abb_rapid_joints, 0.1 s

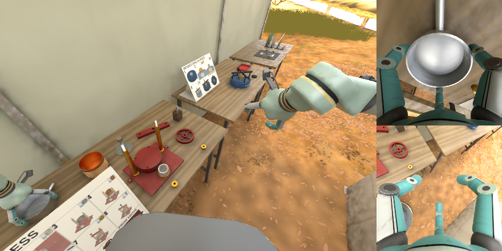R joints 98 50 -84 130 -153 106 -44, 530 -204 420, 67 2 -74, 0 -100 -2, 80, tips 0 -48 147, 41 24 147, -41 24 147. L joints 44 82 -93 62 -82 52 -93, 263 699 37, 0 0 -100, 63 -77 0, 119, tips 0 68 147, 59 -34 147, -57 -32 147. Torso joints 497. Base. Head 6 44. Camera 107 10 736, 72 7 -69, 10 -100 0
T_ROB_R: MoveAbsJ [97.9,50.0,-83.5,129.9,-153.1,106.2,-43.7], vmax, fine, tool0;
T_ROB_R: g_MoveTo 79.7;
T_ROB_R: Set_thumb [0.0,-48.0,146.7];
T_ROB_R: Set_index [41.2,24.2,146.9];
T_ROB_R: Set_middle [-41.4,23.7,146.6];
T_ROB_L: MoveAbsJ [44.3,82.3,-93.3,62.4,-82.1,52.1,-93.1], vmax, fine, tool0;
T_ROB_L: g_MoveTo 118.6;
T_ROB_L: Set_thumb [0.0,68.3,147.4];
T_ROB_L: Set_index [58.9,-33.5,146.9];
T_ROB_L: Set_middle [-57.3,-32.4,146.9];
Set_torso [496.5];
Set_base [0.0,0.0,0.0];
Set_head [5.7,43.8];

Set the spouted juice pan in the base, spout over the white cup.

T_ROB_R: g_MoveTo 79.8;
T_ROB_R: Set_thumb [0.0,-47.9,146.8];
T_ROB_R: Set_index [41.0,24.0,147.0];
T_ROB_R: Set_middle [-41.1,23.7,146.8];
T_ROB_L: MoveAbsJ [44.3,82.2,-93.3,62.2,-82.1,52.2,-93.1], vmax, fine, tool0;
T_ROB_L: g_MoveTo 101.8;
T_ROB_L: Set_thumb [0.0,39.3,148.4];
T_ROB_L: Set_index [16.9,-9.5,141.8];
T_ROB_L: Set_middle [-16.9,-10.4,142.0];
Set_head [5.6,43.8];
